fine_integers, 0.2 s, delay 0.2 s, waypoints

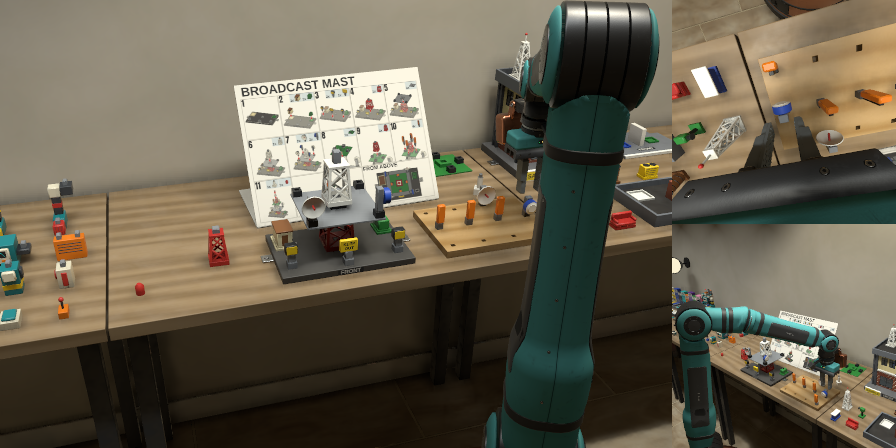R 587 -223 85, 0 0 -100, -7 100 0, 29. Camera -605 434 707, 86 -18 -48, -20 -98 0
58674,-22252,8530,-1142,31391,33,2875

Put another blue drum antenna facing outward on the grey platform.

58717,-22051,7730,-901,31418,13,2875
